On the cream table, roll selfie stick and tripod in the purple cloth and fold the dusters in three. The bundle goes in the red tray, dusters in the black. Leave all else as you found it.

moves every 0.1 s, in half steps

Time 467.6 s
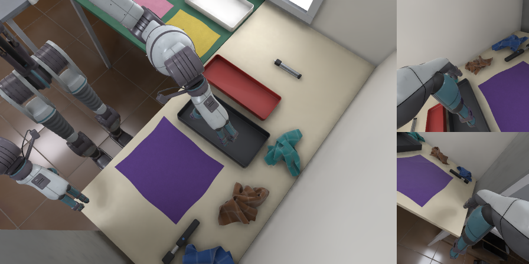C570 R386736286501600499577499436119t521486652i530630654m506630655e260717334 L506711331501600501423500564119t521513652i530370654m506370654e446715438

hold
E510501
E534502
E568504
E601506
E624507
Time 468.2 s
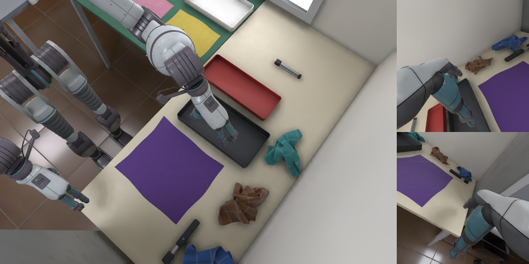C570 R386736286501600499577499436119t521486652i530630654m506630655e260717334 L506711331500600501423500564119t521513652i530370654m506370654e446715438

E630507
E618507
E590505
hold
hold
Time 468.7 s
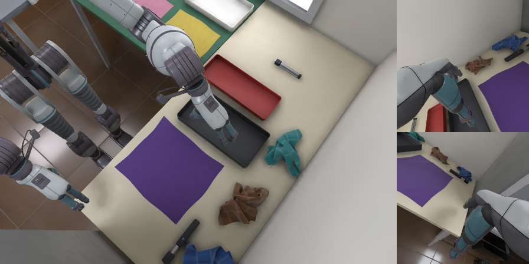C570 R386736286501600499577499436119t521486652i530630654m506630655e260717334 L506711331500600501423500564119t521513652i530370654m506370654e446715438

hold
hold
hold
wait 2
B500501500
B500506500
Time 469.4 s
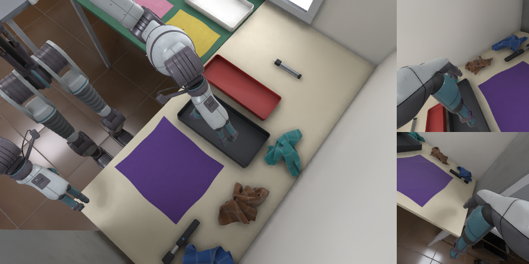C570 R386736286501600500577499436119t521486652i530630654m506630655e260717334 L506711331501600501423500564119t521513652i530370654m506370654e446715438

B500513500
B500520500
B500527500
B500532500
B500535500
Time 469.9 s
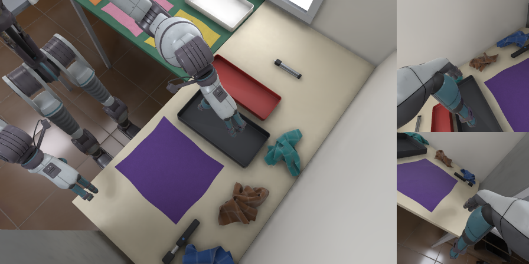C570 R393736295501600500577499436119t521486652i530630654m506630655e267717342 L513711341501600501423500564119t521513652i530370654m506370654e453715446

B500535500
B500534500
B500531500
B500526500
B500520500
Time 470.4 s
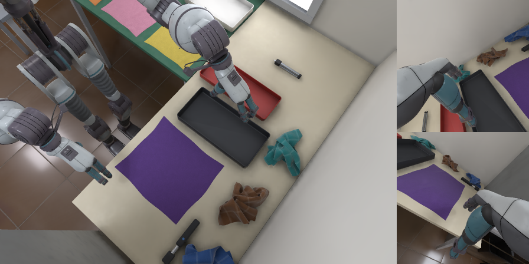C570 R404736308501600499577499436119t521486652i530630654m506630655e277717355 L524711353500600500423500564119t521513652i530370654m506370654e463715459

B500512500
hold
hold
hold
hold
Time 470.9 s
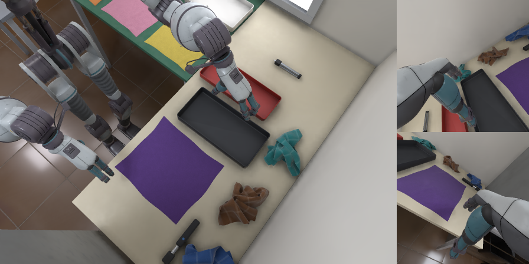C570 R404736308501600500577499436119t521486652i530630654m506630655e279717357 L524711354501600501423500564119t521513652i530370654m506370654e465715461

hold
hold
hold
hold
R509500490t500501500i500499500m500499500 L509502507500494500500t500499500i500501500m500501500
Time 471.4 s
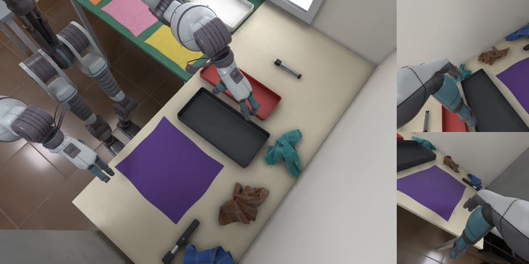C570 R405736309501600500577499436119t521486652i530629654m506630655e279717357 L525711354500600501423500564119t521513652i530371654m506370654e465715461

R524500483t500504501i500498501 L522506520500486500500t500496501i500502501
R543498472t500516504i500490503m500493501 L538512535500476500500t500486504i500509503m500507501
R555498464t500505501i500496501m500498500 L547516543500468500500t500497501i500504501m500502500
R559498458i500497500m500497500 L553518547500466500500m500503500
R557500457t500497499i500504499m500501499 L553516547500466500500t500499500i500499500m500499500
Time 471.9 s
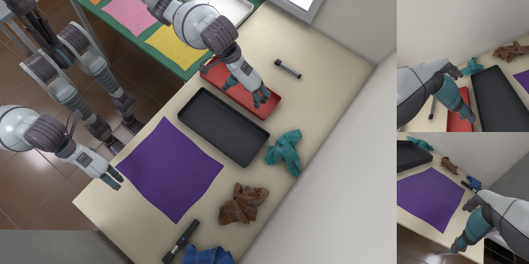C570 R416735301501600500577499436108t521494654i530619657m506626655e291722349 L535714364500600500410500544112t521507654i530376655m506374655e463716463

R557498457t500509502i500499500m500496500 L553514547502466499500t500501499i500499499m500500499
R556498459t500501500i500505498m500498500 L551514548502464499500t500498500i500503500m500504500
R558498460t500501499i500499499m500495500 L551516548501466497500t500499499i500503499
R558498460i500499499m500495500 L551516548499466498500t500496499i500503499m500505500
R557498458t500501499m500495500 L553516547499466498500t500497500i500503500m500505500
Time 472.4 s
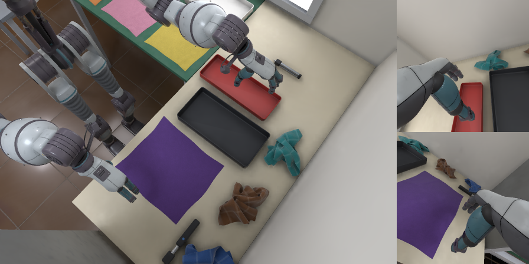C570 R429735291500600500577500436103t521497654i530621655m506621654e308726339 L547717375500600500402500518104t522504653i530380655m506378655e462716463

R557498458t500503500i500496500m500495500 L553516547502464499500t500494501i500504501m500503500
R557500458t500505500m500495500 L553516547502466499500t500484501i500511501m500506500
R557498458500500500500t500505500i500496500m500495500 L550514546502466499500t500497500i500503500m500502500
R557498458t500504500i500494500m500495500 L551516548500466500500t500501499i500501499m500504500e510496492
R557498458t500504500i500491500m500495500 L550516546500466500500t500499500i500501500m500503500e512494492
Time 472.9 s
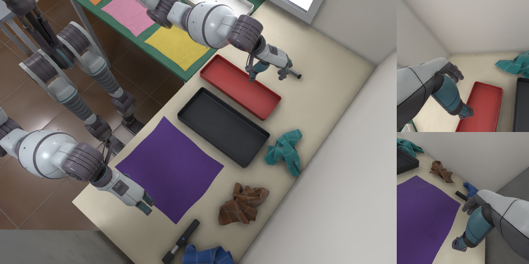C570 R445735280500600500577500436089t522504653i530613655m506612654e324726330 L561722388499600500401499485090t522496654i530386655m506385655e463716460

R557498458t500504500i500492500m500495500 L553516547501466497500t500486500i500508501m500506500
R557498458t500504500i500497500m500495500 L553514547501466497500t500499500i500502500m500502500
R557498458t500504500i500497500m500495500 L551516548502466499500t500502499i500502499m500504500
R558500460t500505500i500497500m500495500 L551516548502466499500t500498500
R558498460m500495500 L552516545502466499500t500485499i500508500m500506499
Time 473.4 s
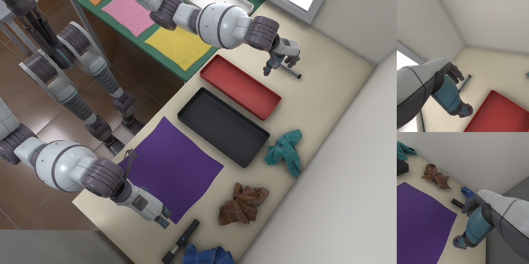C570 R460734270500600500577500436074t522510653i530605655m506604655e339724323 L574726400500600500410500456077t522489654i530392654m506391654e466715456

R556500461t500505500i500497500m500495500 L552516545502466499500t500499500i500502500m500502500
R557498458i500497500m500495500 L553514547500466500500t500502500i500503500m500504500e526484482
R557498458t500505500i500495500m500495500 L551514548499466498500t500503500i500501500m500501501e526484484
R557498458m500495500 L551514548501466497500i500503500m500505500e528482484
R554498462t500504500i500496500m500495500 L549516544502466499500t500495500i500503500m500501500
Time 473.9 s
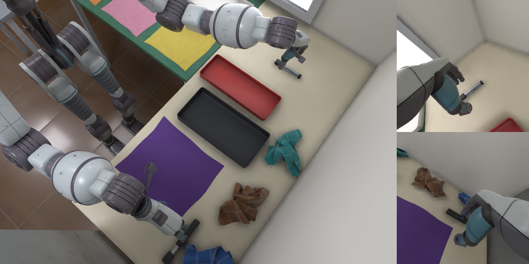C570 R475734259500600500577500437062t522516653i530600655m506596655e353720316 L587729412500600500427500432068t522486653i530397655m506396655e472711451

R546498467t500504500i500495500m500496500 L543512538502472499500t499500500i500501500m500501500
R534498475t500504500i500495500 L531508527502480499500
R517500488t500504500i500495500 L514506516502490499500t500493500i500506500m500504500
Rm500499500 Lt501500500i500501500m500501500
Rt500508499i500494499m500497499 L500498500499500498500t500498500i500502500m500501500
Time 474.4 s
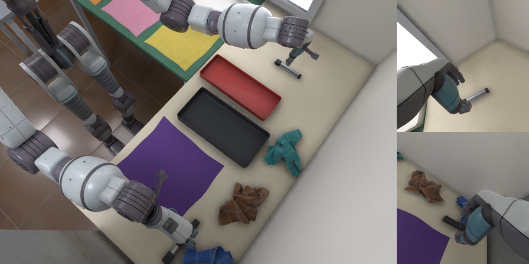C570 R481733255500600500577500437051t522522653i529593655m506593655e360717313 L593731417500600500436500423062t522482653i530401655m506398655e477708448

Rt500502500i500500499m499500500 Lt500504500i500498500m500501500
Rm500501500 L500500500t500502500
R504506499 L501504502t500500499i500501500m499500500
R510512499 L499514504t500499500i500501500m500501500
R520524502 L501528508t500497500i500503500m500504500
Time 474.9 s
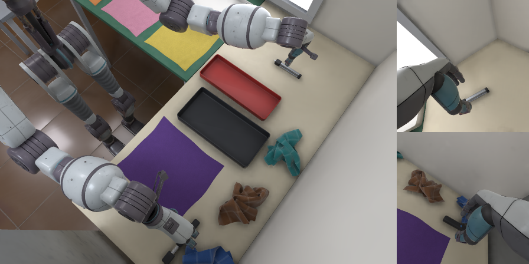C570 R482735255500600500577500437049t521523653i530593654m506593654e360717314 L592733417500600500436500423063t522483653i530401655m506399655e476708448

R529532503i500499500 L502540512t500497500m500502500
R534540505m500499500e516496498 L503548514t500489499i500507499m500503499
R536540504e509490482 L501550515t500498500i500502500m500502500
R530540502500502500500t500501500i500501500m499500500e505488479 L500548513t500498500i500503500m500505500
R523538500i500500501m500499500e507492491 L499544509m500500501
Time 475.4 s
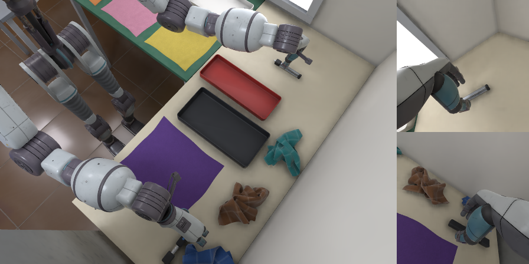C570 R490745256500600500577500436049t521524653i530593654m506593654e364716312 L593744421500600500436500423051t521477653i530406654m506405654e473710450

R515536501i500501500m499500500 L499538504t500492499i500506499m500501499
R507534502t500505499i500497500m500499500 L499536504t500500501i500501500m500502500
R500532500t500501500i500498500 L499534503t500501500m500501500
R498534501 L500534500t500496500i500503500m500503500
R500528500t500498500 L499530498t500499500i500501500m500502500
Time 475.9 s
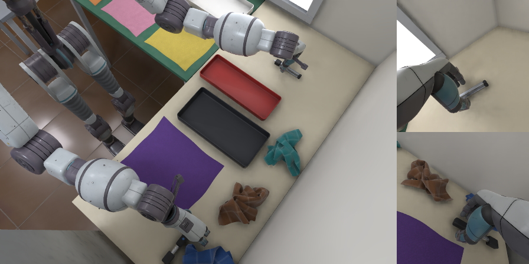C570 R491753256500600500577500436046t521525653i529591655m506592654e364716313 L593753421500600500436500423044t522473653i530410654m506407654e471711450

R500524500t500499500 L500524500t500498500m500501500
R500514500 L500514500t500503500m500501500
Lm500501500
hold
L500500500
Ri501500500
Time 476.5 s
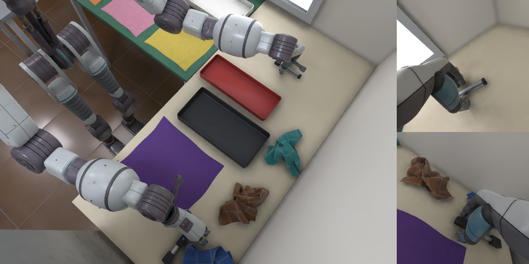C570 R491756256500600500577500436046t521525653i529591655m506592654e364717314 L593756421500600500436500423046t521475653i530409654m506408654e470712449

Rt500501500i501498500m500499500 Lt500499500i500501500m500501500
Rt500505500i500495500m500495500 Lt500495500i500504500m500505500
Ri500495500
Rt500504500i500494500m500495500 Lt500496500i500504500m500505500
Rt500504500i500494500m500495500 Lt500497500i500504500m500505500
Ri500494500m500495500 Lt500497500i500504500m500505500
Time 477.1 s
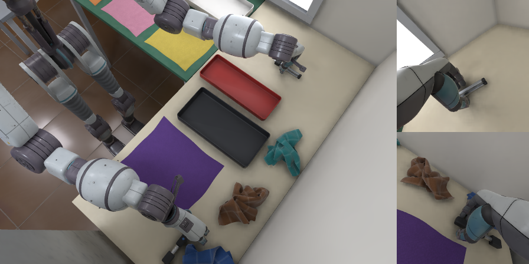C570 R491755256500600500577500436035t522530653i530586655m506585654e364717314 L593756421500600500436500423035t522470653i530415654m506415654e470712450

Rt500504500i500494500m500495500 Lt500497500i500504500m500505500
Rt500504500i500493500m500495500 Lt500496500i500504500m500505500
Rt500504500i500493499m500495500 Lt500496500i500504500m500505500
Rt500504500i500493499m500495500 Lt500496500i500504500m500505500
Rt500504500i500494500m500498500 Lt500496500i500504500m500505500
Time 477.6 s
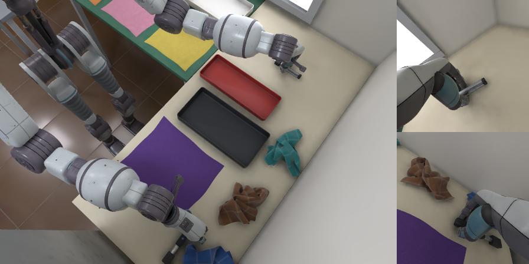C570 R491756256500600500577500436022t522535653i530578655m506578655e364717314 L593756421500600500436500423023t522465653i530421654m506423654e470712450

Rt499500500i500499500 Lt499496500i500504500m500505500
Rt500509497i500495498m500497498 Lt499496500i500504500m500505500
Rt502519494i500489496m500494497 Lt500501500i500504500m499500500
Rt503526491i500485494m501492496 Lt500501500i500504500m500499500
Rt502524492 Lt500498500i501500500m500501500
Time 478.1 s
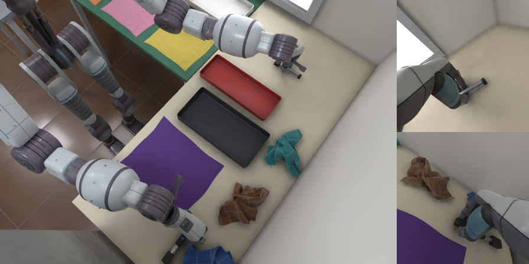C570 R491756256500600500577500436019t522538653i530576654m506577654e364717314 L593756421500600500436500423017t521463653i530426655m505426655e471712450

Ri499484494m501491497 Lt500491498i500502499m500504499
Rm500491497
Li500503499
Li500503499
Lt501496499m501503499
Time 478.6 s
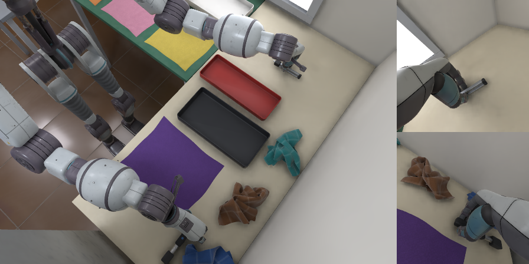C570 R491756256500600500577500436018t522538653i530576654m506577654e364717314 L593755421500600500436500423010t521459652i530428654m506428655e471712450

hold
hold
R499498498 L500500500
R502494499 L500498500
R502488499 L500492500
R502484499 L500486500t500496499
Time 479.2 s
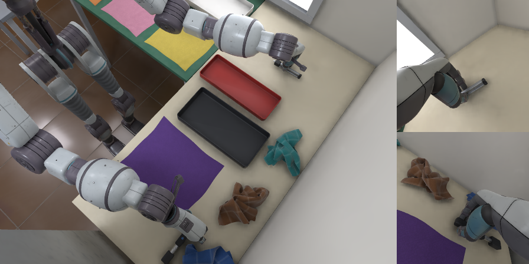C570 R491755256500600500577500436018t522538653i530576654m506577654e364716313 L593755421500600500436500423008t522458652i530429653m506430654e471712450

R500484500 L500482500
R498484501 L500482500t500495499i500502499
R494480500 L495476498
R485476501 L492470494t500494498i500503499m500502499e502498506
R477472500 L483462489t500493498i500504499m500503499e502500506
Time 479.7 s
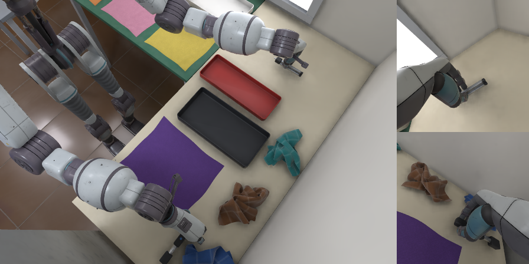C570 R490749256500600500577500436018t522538653i530576654m506577654e363716313 L592748420500600500436500423007t522456652i530429653m506430654e471712450

R470470500 L480456486i500505499
R468468501 L475452483t500492498
R468466501 L479450484t501491497i500506498m500504498
R475474500 L483460487t501490497i500506498m500505498
R481482500 L488472491t501489497i499507498
